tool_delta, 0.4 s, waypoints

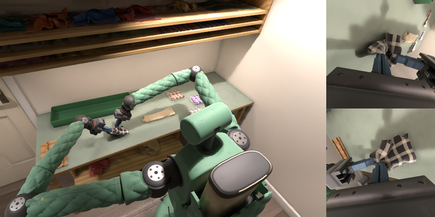R -285 943 839, -48 85 -23, 76 53 37, 2. L -337 970 813, 63 71 32, 64 -71 31, 2. Base. Camera 1045, 3 68 74, 100 -4 0

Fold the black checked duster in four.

R502497489505500500499 L503515491502500500498 B500500500
